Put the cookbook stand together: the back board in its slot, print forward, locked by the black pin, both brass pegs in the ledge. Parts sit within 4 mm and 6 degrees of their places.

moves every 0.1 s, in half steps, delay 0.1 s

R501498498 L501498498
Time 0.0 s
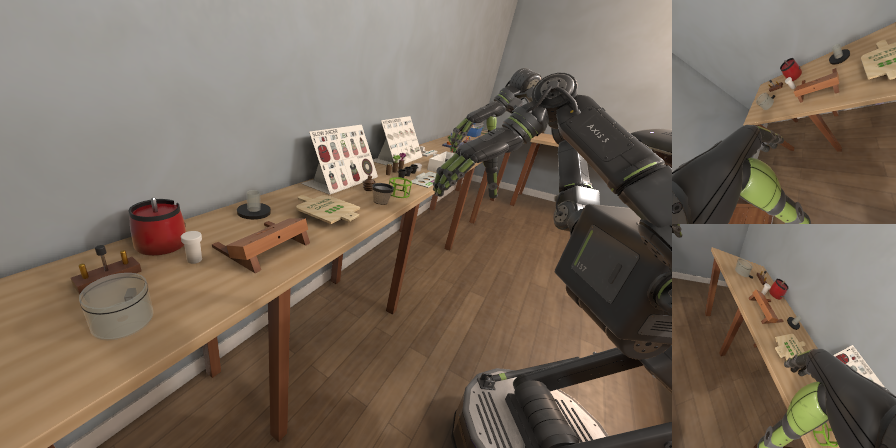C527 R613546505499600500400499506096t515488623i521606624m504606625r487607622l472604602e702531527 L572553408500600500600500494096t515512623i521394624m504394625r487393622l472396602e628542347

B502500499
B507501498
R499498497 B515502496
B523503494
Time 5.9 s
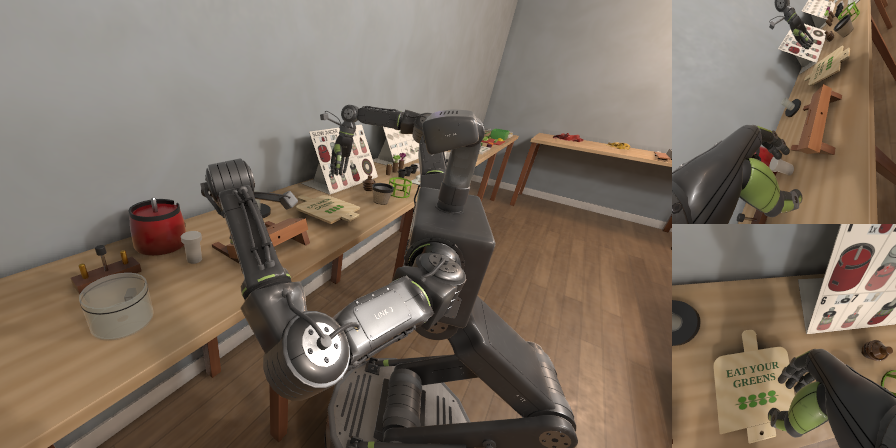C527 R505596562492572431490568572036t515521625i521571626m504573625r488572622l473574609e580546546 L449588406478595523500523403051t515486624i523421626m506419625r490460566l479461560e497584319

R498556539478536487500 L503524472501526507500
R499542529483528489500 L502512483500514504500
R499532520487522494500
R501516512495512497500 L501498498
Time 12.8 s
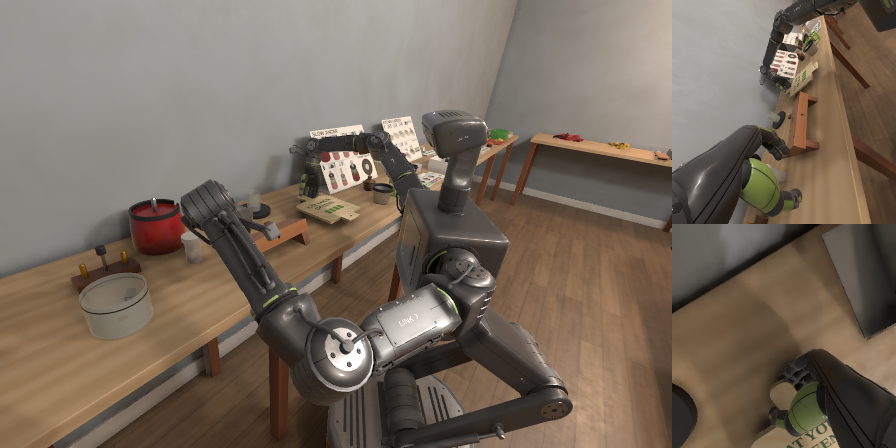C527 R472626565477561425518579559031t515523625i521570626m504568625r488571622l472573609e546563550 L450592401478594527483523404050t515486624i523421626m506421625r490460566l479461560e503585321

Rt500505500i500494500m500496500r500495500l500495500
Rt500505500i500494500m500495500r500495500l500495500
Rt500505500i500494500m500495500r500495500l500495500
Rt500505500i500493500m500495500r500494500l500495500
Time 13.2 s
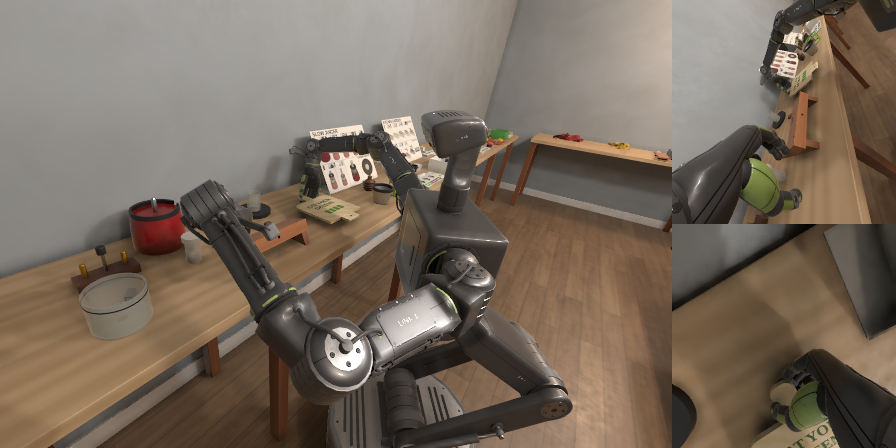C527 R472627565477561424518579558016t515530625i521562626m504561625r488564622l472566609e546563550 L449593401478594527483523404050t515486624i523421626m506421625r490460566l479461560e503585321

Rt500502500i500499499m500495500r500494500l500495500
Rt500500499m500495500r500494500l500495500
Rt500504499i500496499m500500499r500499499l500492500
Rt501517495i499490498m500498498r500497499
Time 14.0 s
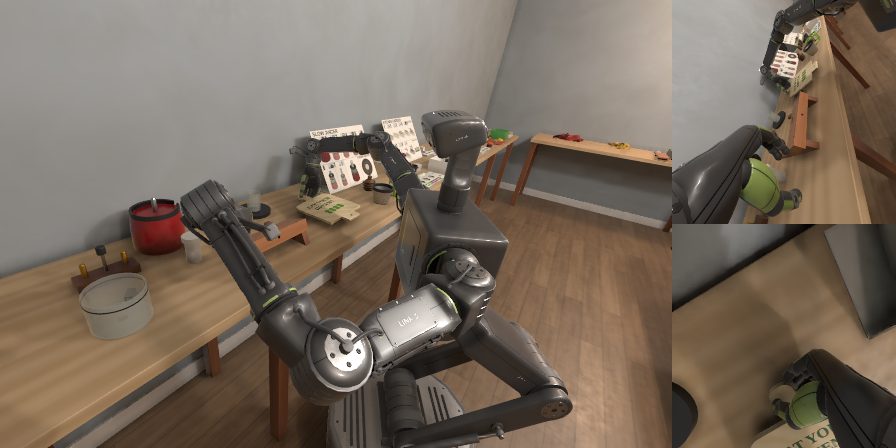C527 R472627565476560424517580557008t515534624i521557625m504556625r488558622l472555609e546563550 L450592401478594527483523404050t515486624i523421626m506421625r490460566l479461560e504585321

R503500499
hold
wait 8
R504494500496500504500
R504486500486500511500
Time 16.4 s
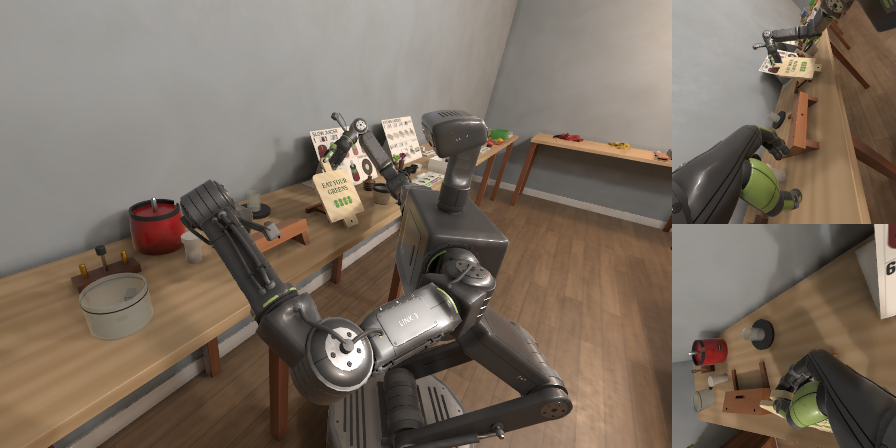C527 R496578548463523410449576540005t513535624i520553624m504556624r487559621l472554609e572605557 L450593401478594527483523404050t515486624i523421626m506421625r490460566l479461560e504585321

R518384478514498521500
R491378491514498521500m501493497l499500500
R469378487512496517500
R458386472510498512500
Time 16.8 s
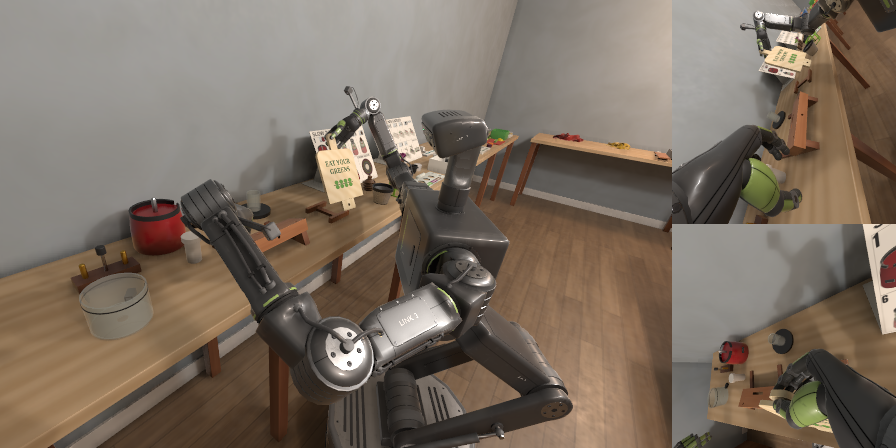C527 R495553545461527412437562547005t514535624i522553624m505556624r487559621l472553608e571587558 L450592401478594527483523404050t515486624i523421626m506421625r490460566l479461560e503585321

R454390462505500507500t507531485l501500500
R452394454503500504500
R445400448503498504500
R439408443504498506500
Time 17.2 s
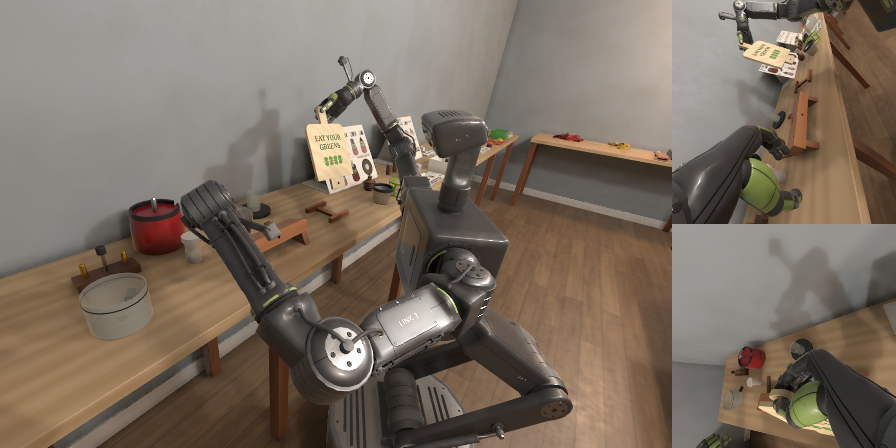C527 R484530536461530413434557549005t514535624i522553624m505556624r487559621l473553608e567561553 L450592401478594527483523404050t515486624i523421626m506421625r490460566l479461560e504585321

R430440434505498507500e459434466
R424478424505498507500e458464477
R421520425505498507500
R427550428505498507500t508530486
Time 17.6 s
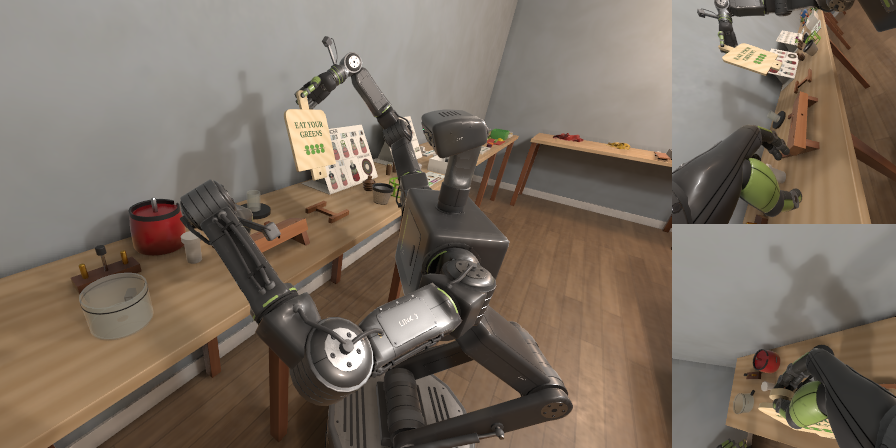C527 R467525520461532414430551550005t514535624i522553624m505556624r487559621l473553608e558551547 L449593401478594527483523404050t515486624i523421626m506421625r490460566l479461560e503585321

R430564429505498507500
R428562429504498509500
R426556425505498507500
R427550426505498507500i497487494
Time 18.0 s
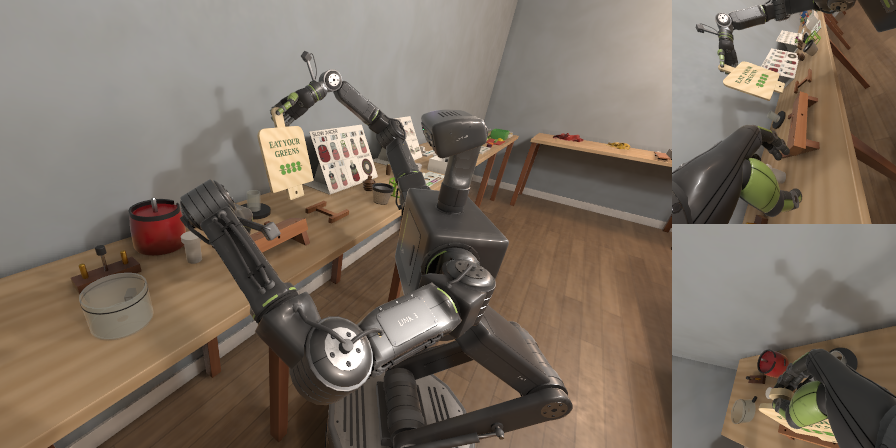C527 R450538505461534414426544551005t515535624i522553624m505556624r487558621l473553608e552551546 L449593401478594527483523404050t515486624i523421626m506421625r490460566l479461560e503585321

R433544429504498506500
R441540439503500504500
R451532451
R462526459501500503500e463500484
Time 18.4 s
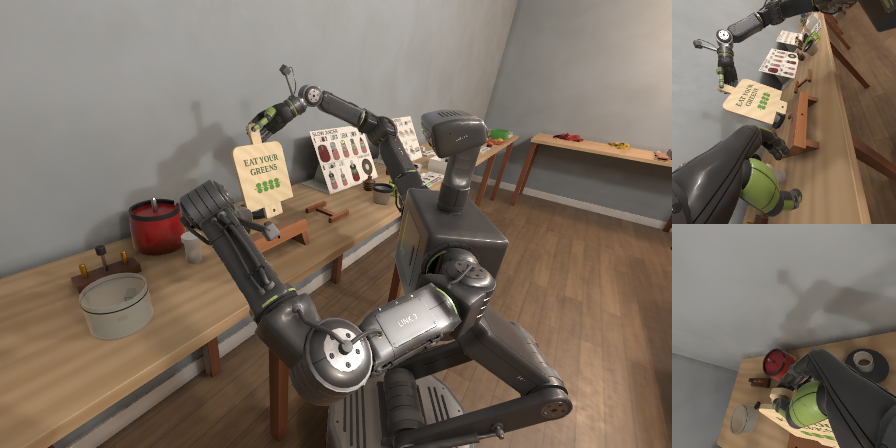C527 R436548491461535415425541551005t514535624i519554624m505556624r487557621l473553608e543548541 L449593401478594527483523404050t515486624i523421626m506421625r490460566l479461560e504585321

R474518471e471506490
R485512481e480502490
R494504490e492498494
R500500496e495500497
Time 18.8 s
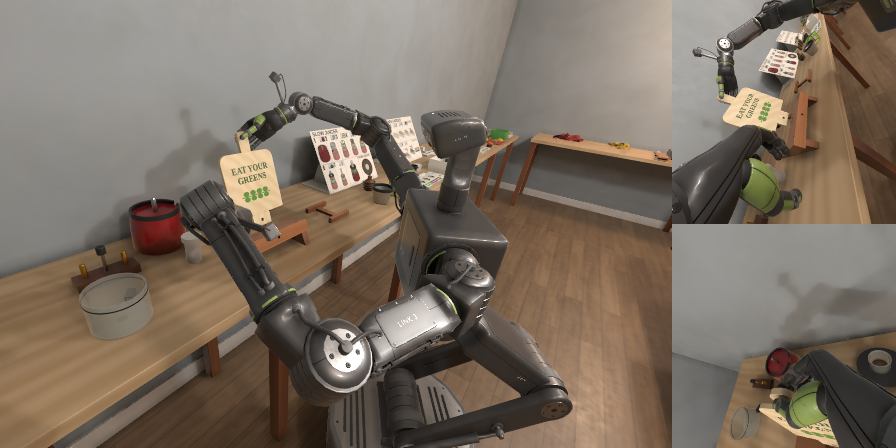C527 R431551486461535415424540551005t514535624i519554624m505556624r487557621l473553608e538549539 L449593401478594527483523404050t515486624i523421626m506421625r490460566l479461560e504585321

hold
hold
hold
hold
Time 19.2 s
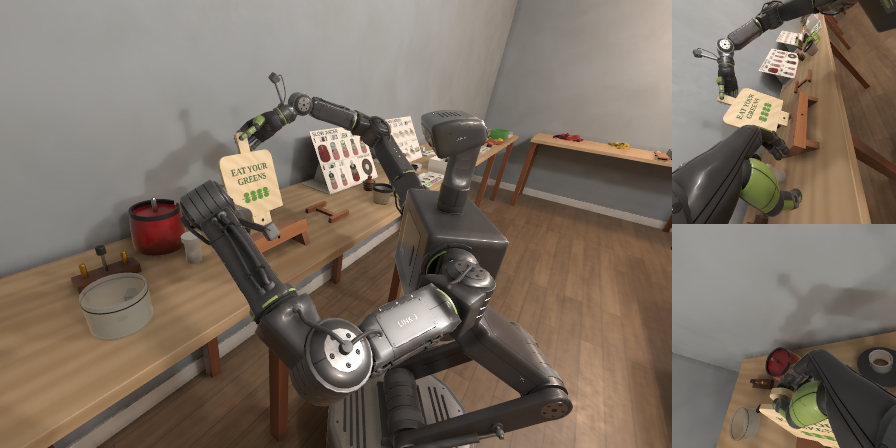C527 R431551486460535415424540551005t514535624i519554624m505556624r487557621l473553608e538549539 L449593401478594527483523404050t515486624i523421626m506421625r490460566l479461560e504585321

hold
R507502499501504498500
R511508496502506496500m500494498
R512512495501506498500
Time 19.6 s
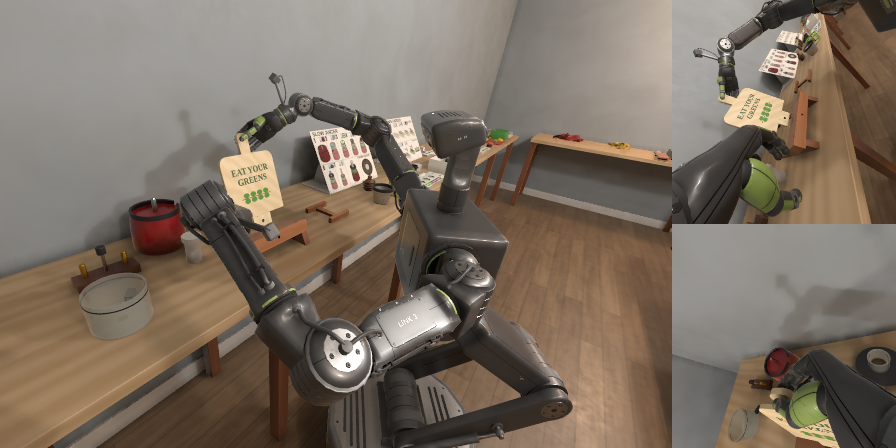C527 R432553486459536416426540554005t514535624i519554624m505556624r487557621l473553608e539548539 L449593401478594527483523404050t515486624i523421626m506421625r490460566l479461560e504585321

R512512495501506498500
R509510496
R506506496
R506508496
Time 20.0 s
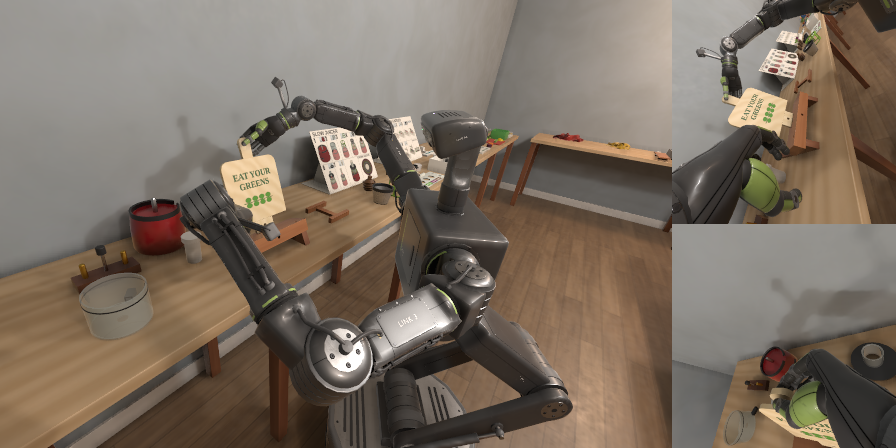C527 R433555486457536417427540556005t515535624i519554624m505556624r487557621l473553608e541548540 L449593401478594527483523404050t515486624i523421626m506421625r490460566l479461560e504585321

R506510496
R506512496
R504512497
hold
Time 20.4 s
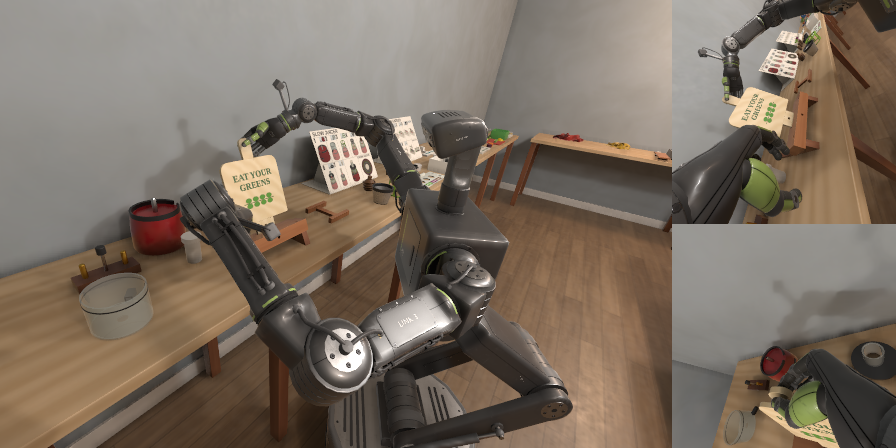C527 R434556485456536417427540556005t517536624i519554624m505556625r488557621l473553608e541548540 L450593401478594527483523404050t515486624i523421626m506421625r490460566l479461560e504585321

hold
hold
Rt503529486i501485493r500498499
hold
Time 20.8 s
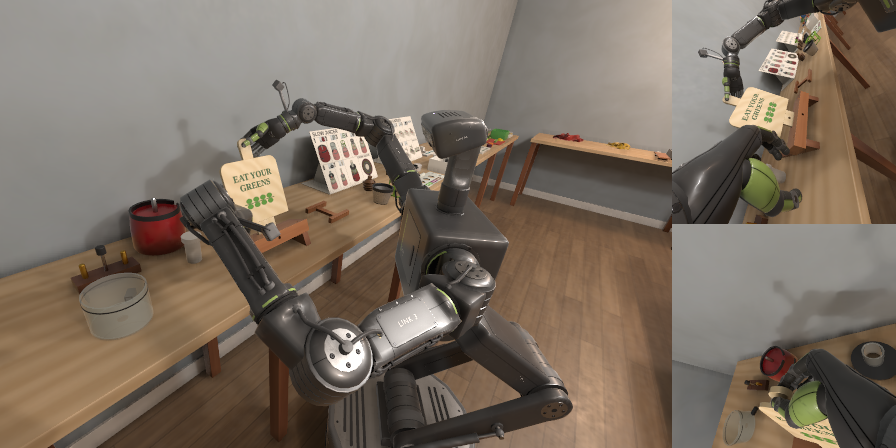C527 R434557485456536417427540556005t518536624i521555625m505556625r487557620l473553608e541548540 L449593401478594527483523404050t515486624i523421626m506421625r490460566l479461560e503585321

hold
hold
R501496498
R500488500
R497482501t501528487m500493497
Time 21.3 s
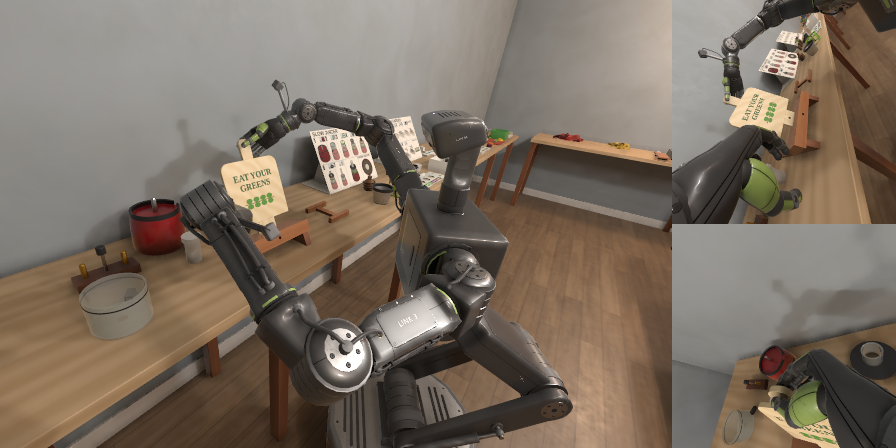C527 R433556485457537417427540556005t517536624i522555624m505556625r487557621l473553608e541548540 L449593401478594527483523404050t515486624i523421626m506421625r490460566l479461560e504585321

R499480502
R502488501
hold
hold
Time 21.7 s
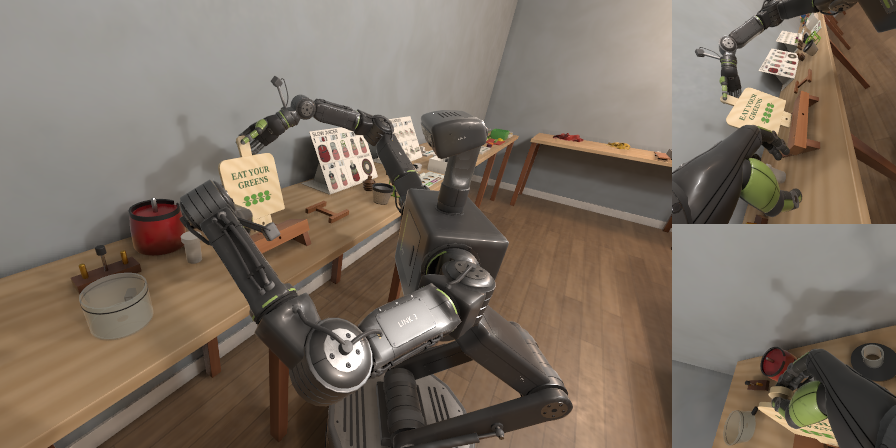C527 R433554486457536417427540556005t517536624i522554624m505557625r487558621l473553608e541548540 L450593401478594527483523404050t515486624i523421626m506421625r490460566l479461560e504585321

hold
hold
hold
hold
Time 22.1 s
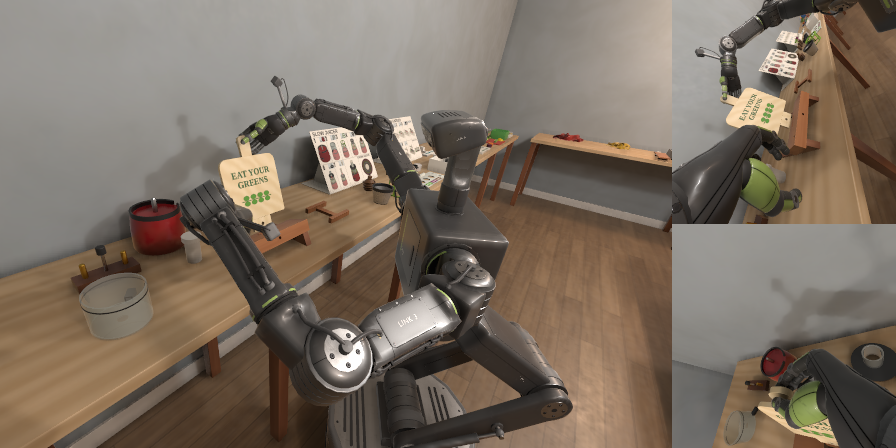C527 R433554486457536417427540556005t517536624i522554624m505557625r487558621l473553608e541548539 L449593401478594527483523404050t515486624i523421626m506421625r490460566l479461560e504585321

R508496497
R514496498
R514496498
R512496499
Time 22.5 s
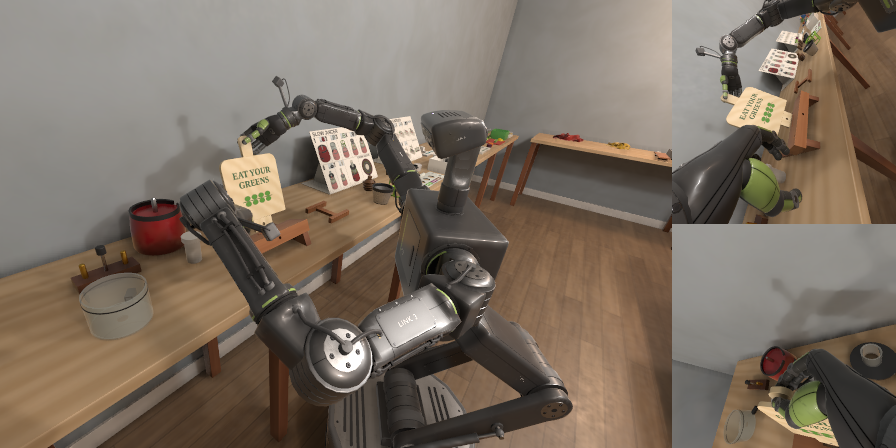C527 R435554486457536417427540556005t517536624i522554624m505557625r487558621l473553608e542548540 L449593401478594527483523404050t515486624i523421626m506421625r490460566l479461560e504585321

hold
hold
Rt501528487m500492495r501496499
hold
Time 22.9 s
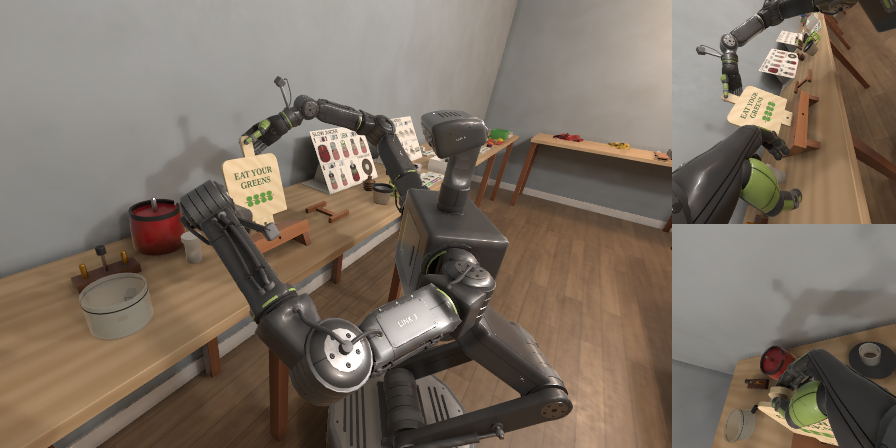C527 R435554486457536417427540556005t516536624i522554624m504557625r487558621l473553608e542548540 L449593401478594527483523404050t515486624i523421626m506421625r490460566l479461560e504585321

hold
hold
hold
hold
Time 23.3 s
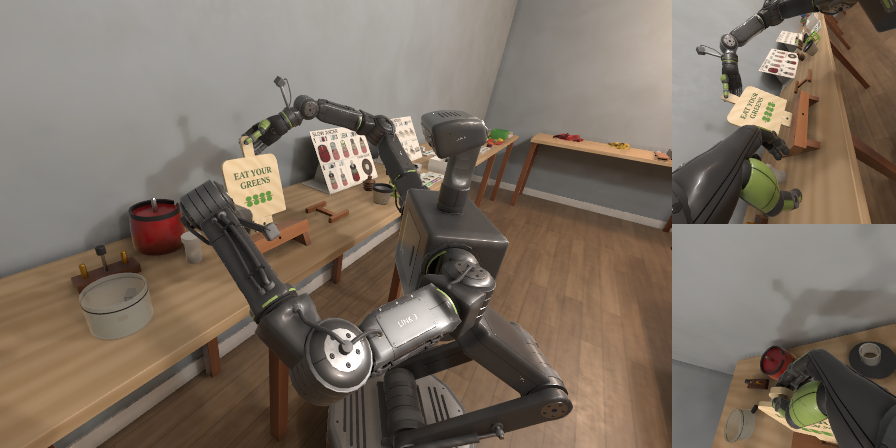C527 R435554486457536417427540556005t516536623i522554624m504557624r488558621l473553608e542548540 L449593401478594527483523404050t515486624i523421626m506421625r490460566l479461560e504585321

R506498496
R509498496
R509500496
R508500497
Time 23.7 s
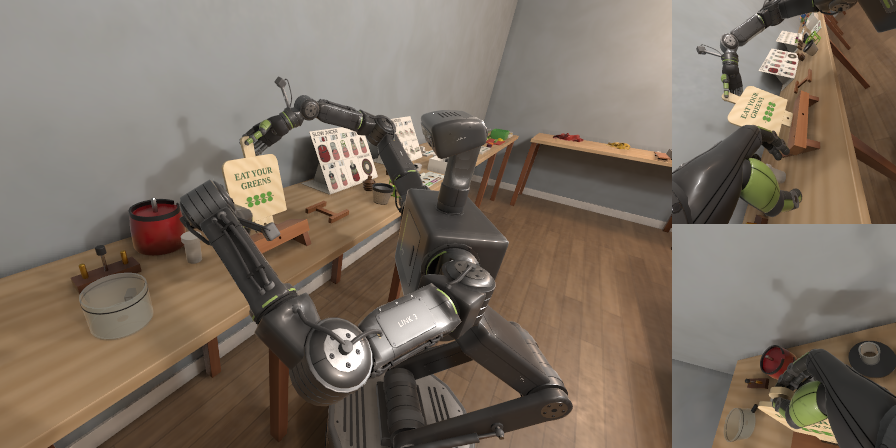C527 R436555485457536417427540556005t516536623i522554624m504557624r488558621l473553608e543548541 L449593401478594527483523404050t515486624i523421626m506421625r490460566l479461560e504585321

R506502496
R506506496
R506508496
R506508496
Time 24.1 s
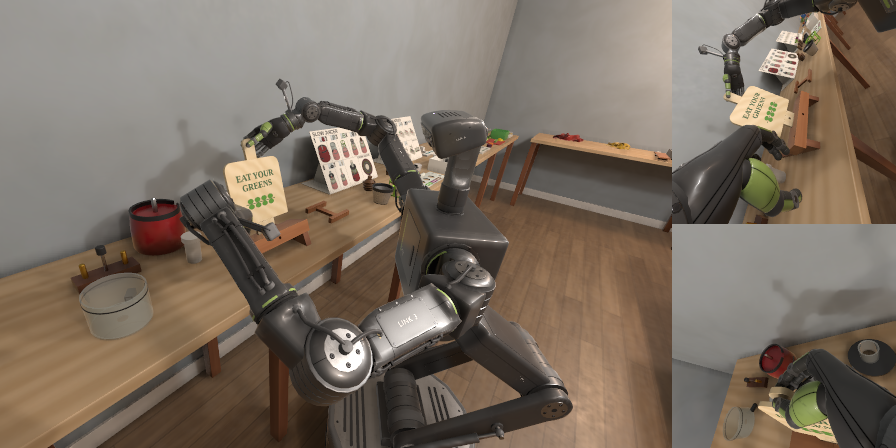C527 R437557485457536417427540556005t516536623i522554624m504557624r488559621l473553608e544548541 L449593401478594527483523404050t515486624i523421626m506421625r490460566l479461560e504585321

R505504498
R504502497
Rt501527488r501495498
hold
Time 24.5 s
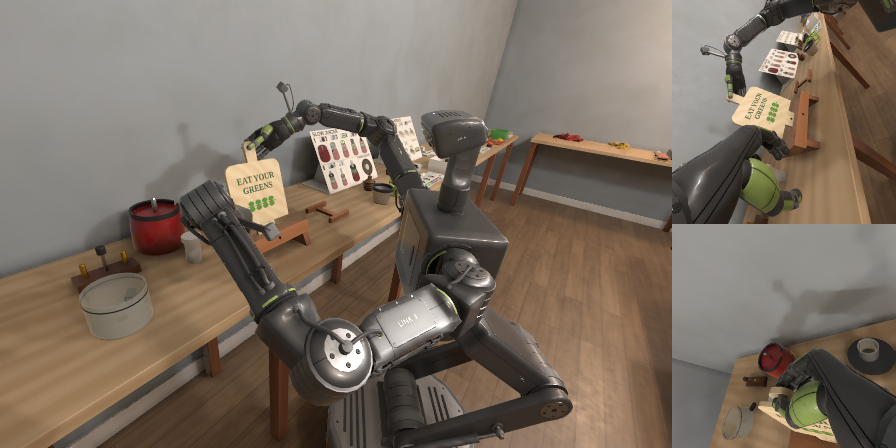C527 R437558484457536417427540556005t516536624i522554624m504557624r488558621l473553608e544549542 L449593401478594527483523404050t515486624i523421626m506421625r490460566l479461560e504585321

hold
R497504501497498496500
R492512503496498494500
R490520502497500492500
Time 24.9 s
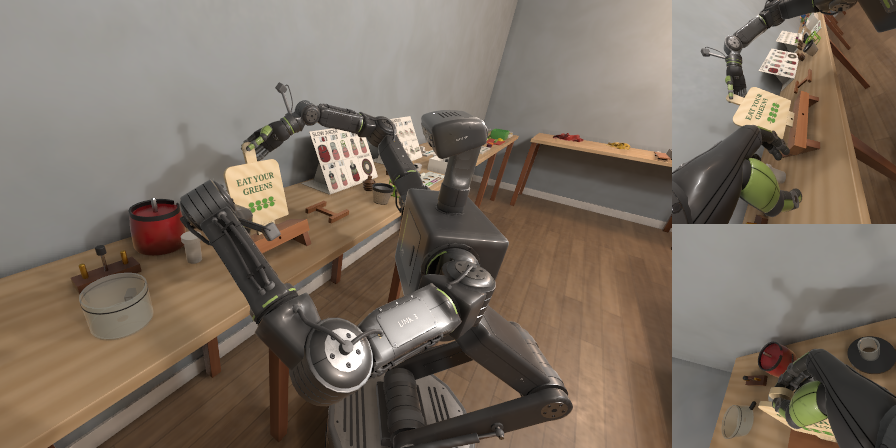C527 R436560485458536417428543555005t516536624i522554624m504557624r488558621l473553608e543549542 L450593401478594527483523404050t515486624i523421626m506421625r490460566l479461560e504585321

R493522501497500492500
R496522500
R499520497497500496500
R504514497499500497500
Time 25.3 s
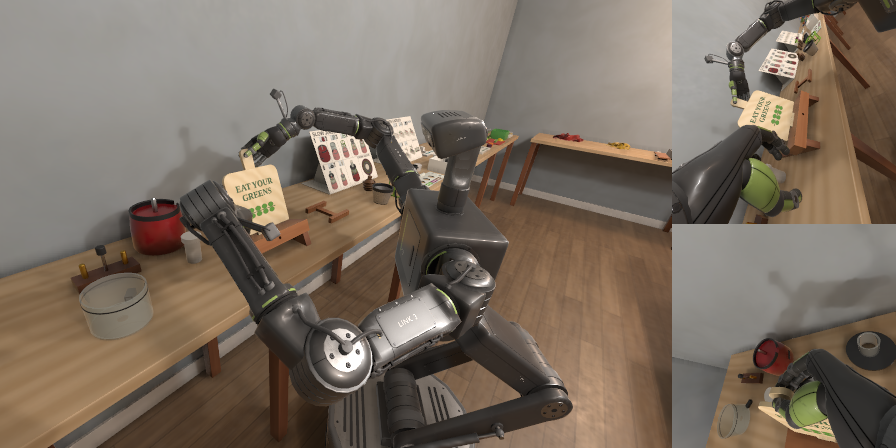C527 R434565485460536416430546554005t516536624i522554624m504557624r488558621l473553608e541550542 L449593401478594527483523404050t515486624i523421626m506421625r490460566l479461560e504585321

R505508498
R504504497
R504502497
hold
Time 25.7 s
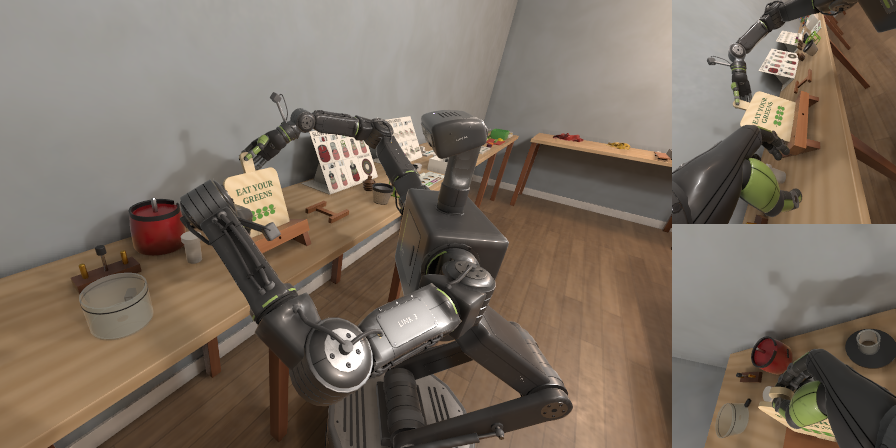C527 R435566484460536416430546554005t516536624i522554624m504557624r488558621l473553608e541551542 L449593401478594527483523404050t515486624i523421626m506421625r490460566l479461560e504585321

hold
R503504499t500521492i498488495m500494498r500497499
Rt500507498i499496499m500498499r500499500
Rt500499500i500501500m500501500r500501500l500501500
Rt500497500i501503500m500503500r500503500l500504500
R502502496t500496500i501505500m500505500r500505500l500506500
Rt499484500i500515500m500515500r500514500l499523501
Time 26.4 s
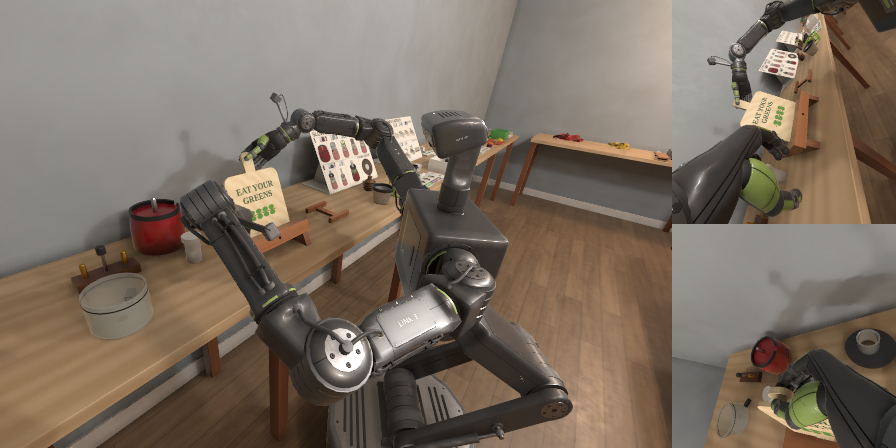C527 R435567485460537416430547554011t516533624i522557625m504559624r488560621l474555608e541551542 L449593401478594527483523404050t515486624i523421626m506421625r490460566l479461560e503585321

Rt499484500i501523500m500514500r500512500l498523501
Ri499518500m500513501r500511500l500517500
Ri499507500r499507500l500507499
Rl500502500
